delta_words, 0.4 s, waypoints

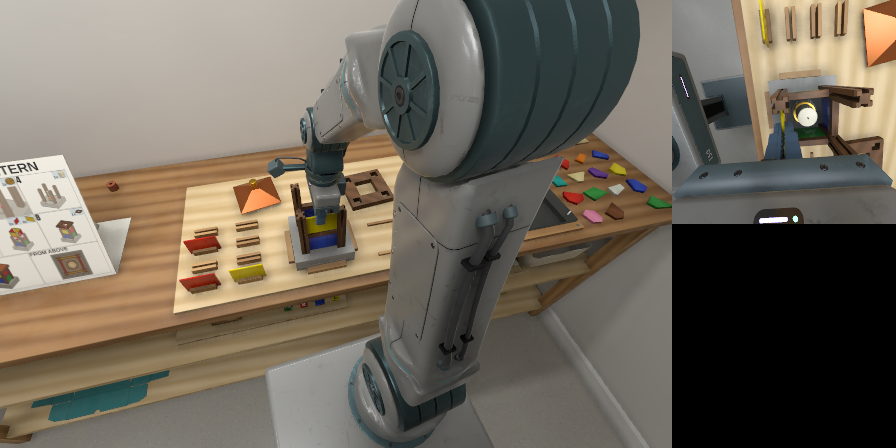R -35 512 424, -9 100 -2, -23 0 97, 3. Camera 682, 0 78 62, 100 0 0

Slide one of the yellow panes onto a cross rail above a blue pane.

R right 0 open 19
